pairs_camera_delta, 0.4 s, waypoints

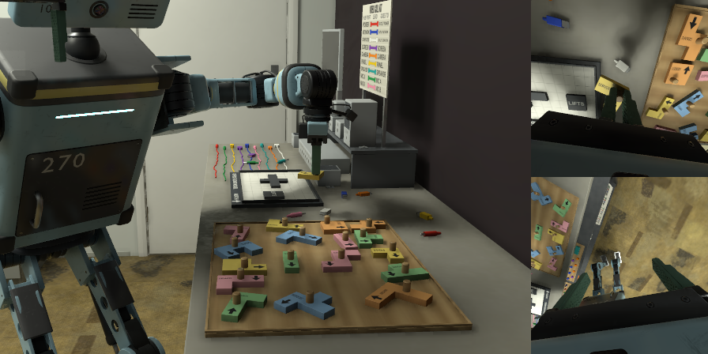R -352 -174 817, 0 97 24, -73 16 -66, 110. L 125 -21 1430, -1 97 24, -7 24 -97, 12. Base. Camera 444, 0 -97 -24

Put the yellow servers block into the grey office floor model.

R: position x=+0 y=+0 z=+0 | L: position x=-5 y=-12 z=+103 rotation rx=+0.2 ry=-18.4 rz=-4.5 grip=-11 | base forward=+0 left=+0 turn_left=+0.0
